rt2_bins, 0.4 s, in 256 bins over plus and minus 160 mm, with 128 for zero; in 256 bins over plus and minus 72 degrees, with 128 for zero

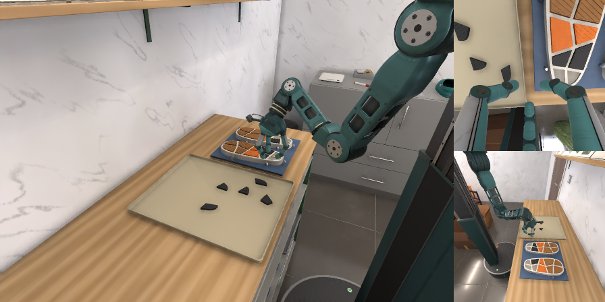R 345 -265 103, 1 -1 -100, -80 -60 0, 43, tips 0 -30 152, 26 15 153, -26 15 152. Base. Camera 416 602 622, 9 -85 -51, -99 -11 1

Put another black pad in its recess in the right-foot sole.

0 134 208 112 128 126 153 181 128 128 128 128 128 128 128 128 128 128 128 128
